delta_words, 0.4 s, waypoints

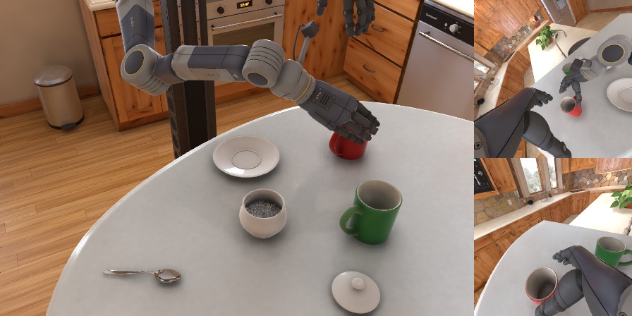R 236 522 759, 49 71 50, 71 1 -70, 96, tips 15 -10 123, 21 103 125, 4 105 125, -13 105 122, -28 103 103. L 206 366 884, 0 100 0, -44 0 90, 96, tips 15 12 123, 21 -106 124, 4 -106 125, -13 -107 122, -28 -104 102. Camera 640, -1 64 76, 100 1 0

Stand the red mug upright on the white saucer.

R right 19 down 58 away 19 tipaway 0t500500500i500502500r500500500l500500500 L left 1 tipaway 0
